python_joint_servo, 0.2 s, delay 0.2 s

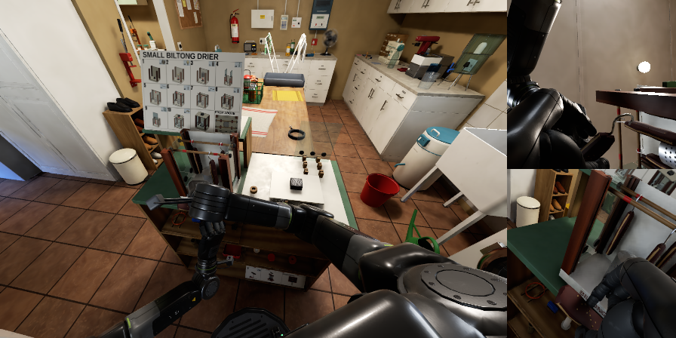R joints 46 11 -58 118 9 -99 77, 433 44 129, 16 28 -95, 98 -11 14, 14, tips 14 26 124, 15 65 125, 6 45 62, -10 43 56, -22 42 51. L joints 27 19 -82 78 -123 -81 88, 425 7 88, 92 9 38, 26 59 -76, 17, tips 15 -25 125, 15 -69 126, 6 -44 75, -10 -40 65, -21 -39 60. Torso joints 378. Base. Head -20 42. Camera 71 -28 577, 70 -25 -67, -34 -94 0
right.servo_j([0.796, 0.196, -1.020, 2.056, 0.165, -1.732, 1.336])
right.gripper.move(0.014)
right.move_thumb(0.014, 0.026, 0.124)
right.move_index(0.015, 0.065, 0.125)
right.move_middle(0.006, 0.045, 0.062)
right.move_ring(-0.010, 0.043, 0.056)
right.move_little(-0.022, 0.042, 0.051)
left.servo_j([0.466, 0.332, -1.430, 1.367, -2.139, -1.418, 1.538])
left.gripper.move(0.017)
left.move_thumb(0.015, -0.025, 0.125)
left.move_index(0.015, -0.069, 0.126)
left.move_middle(0.006, -0.044, 0.075)
left.move_ring(-0.010, -0.040, 0.065)
left.move_little(-0.021, -0.039, 0.060)
torso.move(0.378)
base.move(0.000, 0.000, 0.000)
head.move(-0.342, 0.737)

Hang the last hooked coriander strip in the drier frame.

right.gripper.move(0.000)
right.move_thumb(0.015, 0.034, 0.123)
right.move_index(0.016, 0.058, 0.123)
right.move_middle(0.006, 0.045, 0.063)
left.gripper.move(0.004)
left.move_thumb(0.015, -0.034, 0.125)
left.move_index(0.016, -0.058, 0.126)
left.move_ring(-0.010, -0.040, 0.066)
left.move_little(-0.021, -0.040, 0.060)
head.move(-0.340, 0.736)
